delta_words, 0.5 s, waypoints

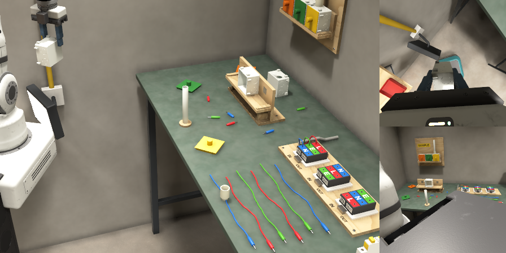R -460 742 1702, 0 100 1, 92 0 -40, 48. Base. Camera 1015, 0 54 84, 100 0 0

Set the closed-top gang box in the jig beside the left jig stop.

R right 1 away 1 tipaway 0 close 5 B555497444
